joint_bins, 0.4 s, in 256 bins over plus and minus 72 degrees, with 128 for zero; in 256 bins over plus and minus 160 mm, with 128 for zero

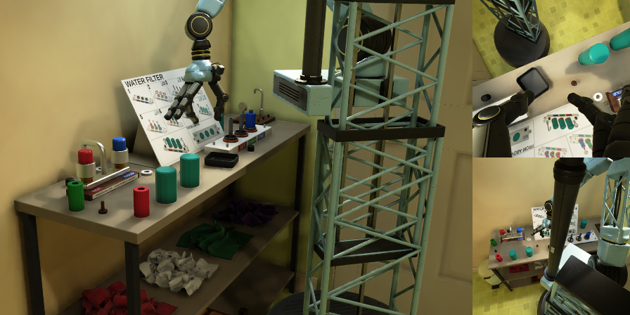R joints -31 35 40 128 -22 34 -27, 215 436 1022, -20 -6 -98, -39 92 2, 63, tips 0 -44 175, 30 125 157, 0 42 178, -30 123 159. Torso joints 637. Camera -1373 762 1400, 92 -25 -30, -25 -97 3

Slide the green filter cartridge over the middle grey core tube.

108 135 132 114 115 139 119 107 128 128 128 128 128 128 128 128 128 128 128 128 128
